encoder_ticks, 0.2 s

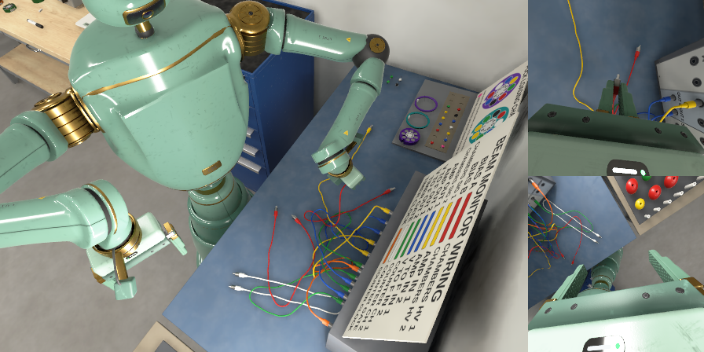R joints 119 48 -100 109 -109 114 -159, 419 -223 405, 0 0 -100, 0 -100 0, 110. L joints 73 53 -101 114 95 -119 17, 371 336 122, 1 47 -88, 100 -1 0, 11. Torso joints 431. Base. Camera 749 -115 993, -52 23 -82, 55 83 -11
3406,2599,906,3285,812,3350,244,110,2873,2650,903,3343,3133,695,2242,11,431,0,0,2048

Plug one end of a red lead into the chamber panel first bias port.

3407,2599,906,3285,812,3350,244,110,2896,2641,918,3362,3127,679,2157,6,431,0,0,2048
